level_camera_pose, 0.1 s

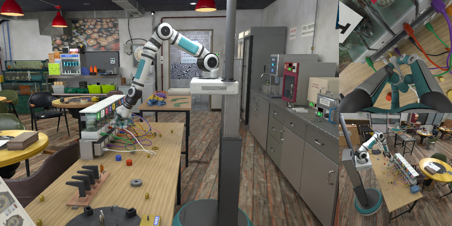R -343 424 1612, -52 85 8, 84 53 -13, 39, tips 0 28 100, 14 -1 145, 16 22 108, -16 22 108, -13 -1 144. Base. Camera 1418, 0 21 98, 100 1 0
R414606653448585508584553487039t500500500i500500500m500500500r500500500l500500500 B500500500

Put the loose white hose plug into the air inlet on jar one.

R407612653447585503585553494038i483502490m500500501l516501490
